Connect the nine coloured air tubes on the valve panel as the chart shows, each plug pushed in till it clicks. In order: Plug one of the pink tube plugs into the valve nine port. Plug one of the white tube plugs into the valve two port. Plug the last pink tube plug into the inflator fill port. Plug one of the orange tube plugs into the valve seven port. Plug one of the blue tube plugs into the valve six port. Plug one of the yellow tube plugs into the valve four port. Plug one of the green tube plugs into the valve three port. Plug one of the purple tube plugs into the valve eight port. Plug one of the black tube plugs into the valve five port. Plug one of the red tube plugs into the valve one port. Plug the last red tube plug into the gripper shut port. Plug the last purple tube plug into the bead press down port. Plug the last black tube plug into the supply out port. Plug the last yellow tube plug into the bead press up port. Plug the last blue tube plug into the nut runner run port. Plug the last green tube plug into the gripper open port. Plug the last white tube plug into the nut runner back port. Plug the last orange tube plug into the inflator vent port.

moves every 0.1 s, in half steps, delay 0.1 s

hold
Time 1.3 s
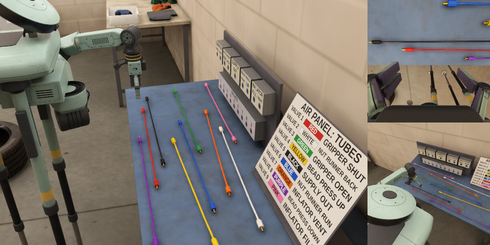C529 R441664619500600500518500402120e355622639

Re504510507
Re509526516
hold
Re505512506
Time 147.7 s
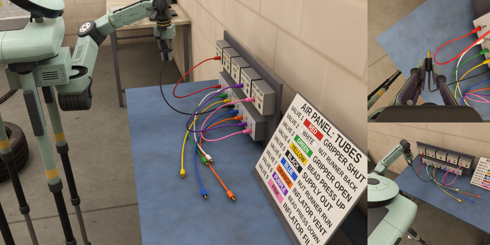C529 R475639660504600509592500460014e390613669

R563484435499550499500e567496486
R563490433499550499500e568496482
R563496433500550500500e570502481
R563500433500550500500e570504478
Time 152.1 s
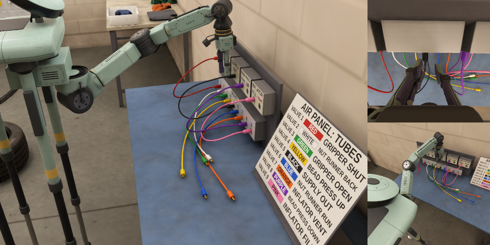C529 R533638611508600501518500402028e450615636

R448488404500526500500e494492500
R453500404500538500500e502500496
R459504410499546501500e509504492
R459508412499552501500
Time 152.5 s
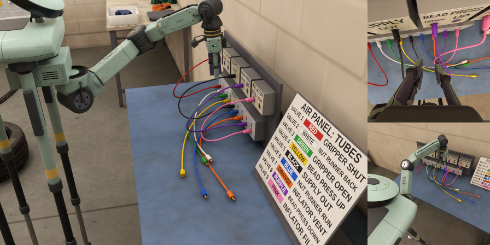C529 R522635592509600501500501400028e449612636

R461510418499554501500
R464514421499554501500
R463520420499554501500e519516485
R463524423497552500500e519516485
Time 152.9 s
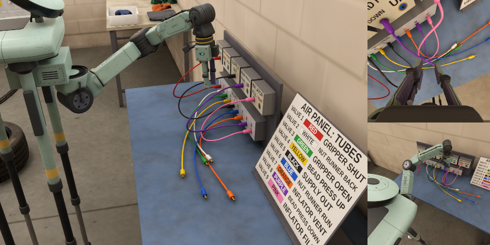C529 R514637573508600497461500408028e452615634

R464526424497552500500e522520482
R465532425499552499500e525524477
R465536425500554500500e526528475
R465538428499554501500e526526472
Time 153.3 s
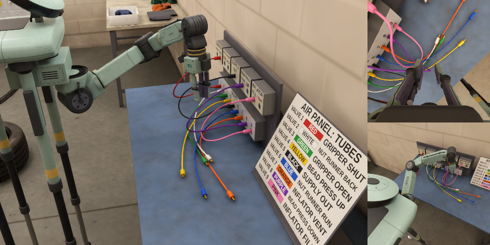C529 R506643557507600494429500430028e457618630

R467540430499552501500
R465544428497552500500
R467544430497550500500e525524465
R465550425499546501500e515500464
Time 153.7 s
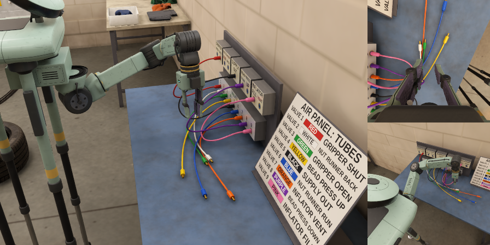C529 R498652541503600491407500464028e462625623

R463558423500542500500e515502461
R467566430499530499500e519520462
R473572443497518500500e519532471
R483566467
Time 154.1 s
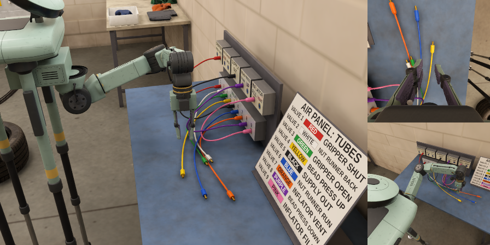C529 R491664525501600490400500493028e466627615

R492552486
R499526496
R499510499500500500500
hold
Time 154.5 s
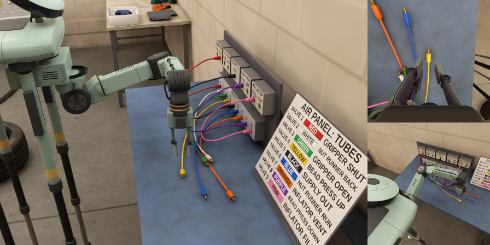C529 R488675520500599489400500496028e469633613

hold
R501528501
R501558501500498500500
R501574501e504534510
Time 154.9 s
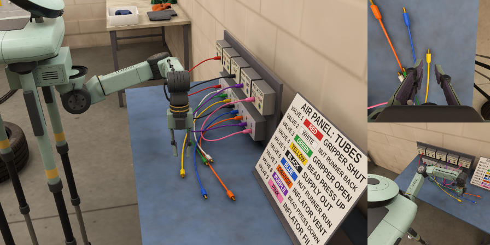C529 R488677520500599490400500497028e469634613

R501568501e503528509
R500550500e501520507
R500532500e501514501
R500518500
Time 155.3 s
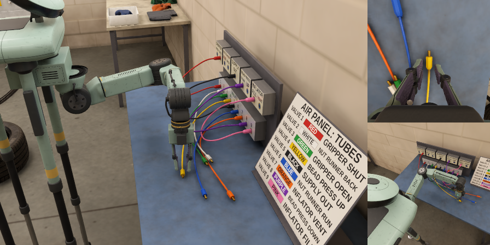C529 R488691520500599490400500496028e470640615

R500510500
hold
hold
R500504500500500500472
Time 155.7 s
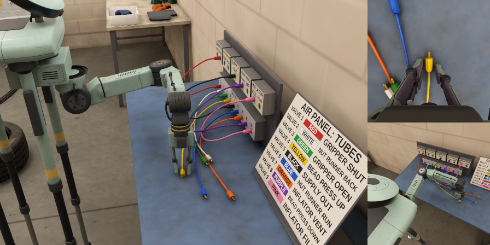C529 R488694520500599490400500496028e470641615

hold
hold
hold
hold
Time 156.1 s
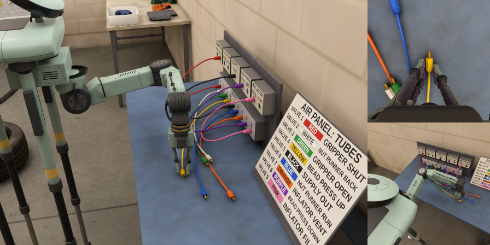C529 R489694520501599490400500496015e470641615

hold
hold
hold
hold
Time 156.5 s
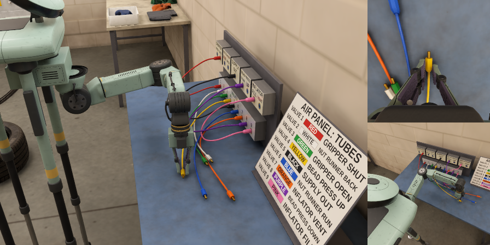C529 R489694520501599490400500496014e470641615

hold
R500476500
R500446503500498500500
R505414509500494500500
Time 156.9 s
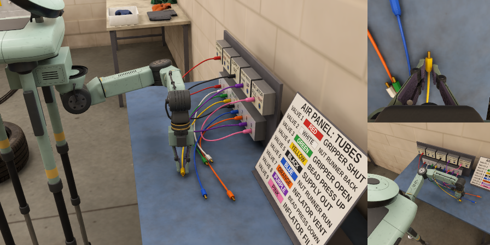C529 R489690520501599490400500496014e470641615

R510400513500486500500e489444500
R516398520501474501500e484438504
R519402526501460501500e481442507
R522412532500450500500e480444508
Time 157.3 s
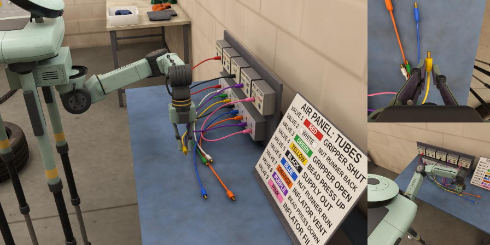C529 R491669524502599490402500481014e467630615

R524422535500444500500e478450512
R527428538501442501500e479452509
R530434540501444501500e477454508
R534438545500444500500e476456509
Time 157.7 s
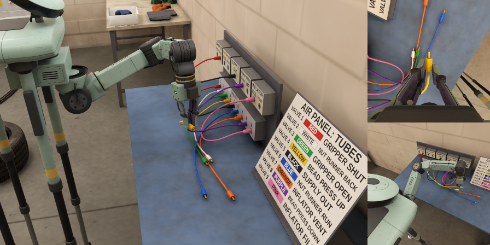C529 R497652532505600492418499442014e463619617

R535444549501444499500
R538448555501440499500
R541456558500442500500
R546466564501442501500e480474511
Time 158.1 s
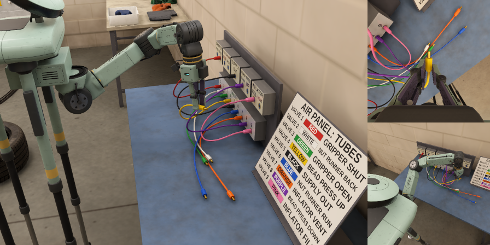C529 R504640543508600495450500413014e458611620

R548476565501442501500e481476509
R550486568501442499500e484484509
R553494571501444499500e497506511
R561504574500450500500e511524509
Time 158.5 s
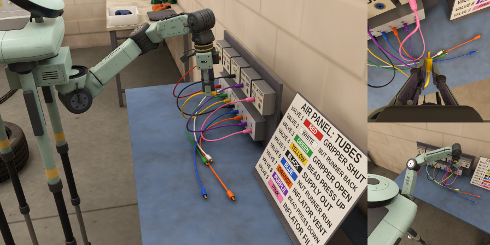C529 R515636557509600499491500400014e454606622

R570516574500458500500e514524503
R577530567501474499500e516522493
R579538555501488499500e520524484
R567538533501496499500e520522481
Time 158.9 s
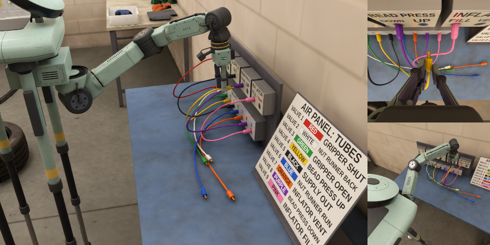C529 R530640572508600501517499402014e457611622

R548532516
R524520505
hold
R501500499
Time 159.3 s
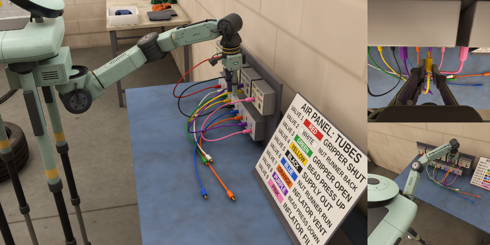C529 R539646576509600502518500402014e460615619

hold
hold
hold
hold
R507500499500498500500
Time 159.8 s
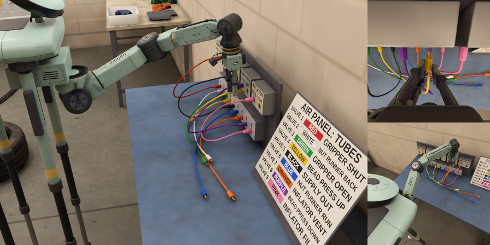C529 R539646576509600502518500402014e460615619

R514500500
R517502503
R517500503
R518500505
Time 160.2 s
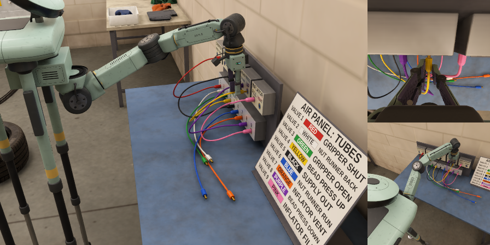C529 R542646576509600502519500402014e462616616

R520500503
R524500502
R524500502
R521502502
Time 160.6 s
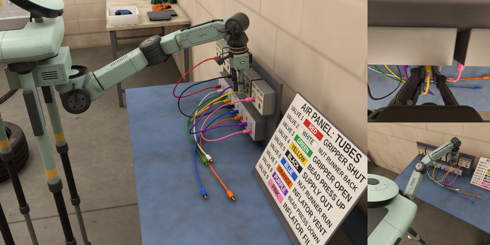C529 R545645577507600502519500402014e463616612

hold
R506502500
R497502500
R496500498
